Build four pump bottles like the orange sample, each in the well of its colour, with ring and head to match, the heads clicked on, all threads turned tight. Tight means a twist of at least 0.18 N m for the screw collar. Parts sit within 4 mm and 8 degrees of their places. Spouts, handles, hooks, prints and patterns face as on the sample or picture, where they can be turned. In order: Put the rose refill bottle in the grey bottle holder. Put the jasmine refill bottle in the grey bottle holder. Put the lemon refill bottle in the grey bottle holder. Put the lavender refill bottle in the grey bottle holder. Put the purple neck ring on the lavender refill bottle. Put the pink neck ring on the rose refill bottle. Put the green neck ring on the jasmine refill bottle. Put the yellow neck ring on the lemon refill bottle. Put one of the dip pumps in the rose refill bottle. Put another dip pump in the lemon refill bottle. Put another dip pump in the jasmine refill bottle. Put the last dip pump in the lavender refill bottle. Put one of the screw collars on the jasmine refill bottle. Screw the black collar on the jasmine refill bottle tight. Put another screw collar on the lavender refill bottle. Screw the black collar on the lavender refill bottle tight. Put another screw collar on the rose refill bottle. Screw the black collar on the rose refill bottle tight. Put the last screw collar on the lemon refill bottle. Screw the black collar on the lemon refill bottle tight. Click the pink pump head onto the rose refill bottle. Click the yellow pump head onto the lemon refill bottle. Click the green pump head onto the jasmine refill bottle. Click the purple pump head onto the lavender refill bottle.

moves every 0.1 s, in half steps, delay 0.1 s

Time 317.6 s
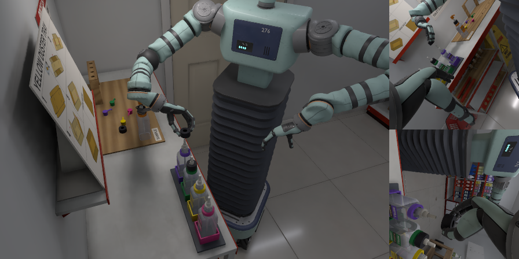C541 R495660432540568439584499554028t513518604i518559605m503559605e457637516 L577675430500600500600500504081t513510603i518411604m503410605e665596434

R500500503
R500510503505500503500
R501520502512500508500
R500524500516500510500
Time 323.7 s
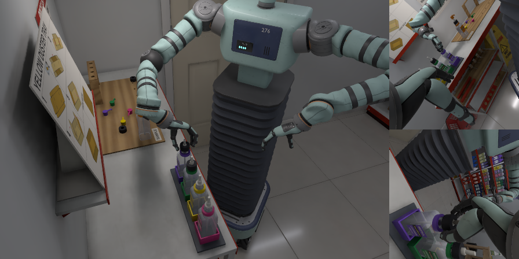C541 R495677432517594470591496541044t513511605i518567605m503568606e462632505 L577675429500600500600500504081t513510603i518411604m503410605e665596434

R503496497530510516500
R502496499529510515500
R503496500523508511500
R503496500518506508500
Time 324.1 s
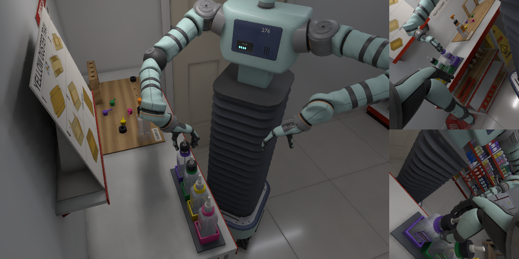C541 R495677431504600492595498532044t513511605i518567605m503568606e467626496 L577675429500600500600500504081t513510603i518411604m503410605e665596434

hold
R500496503501500502500
hold
hold
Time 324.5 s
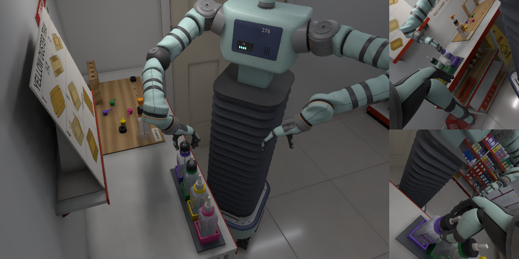C541 R496677431500600500595500530044t513511605i518567605m503568606e470624493 L578675429500600500600500504081t513510603i518411604m503410605e665596434

hold
hold
R498498504
R497498505
hold
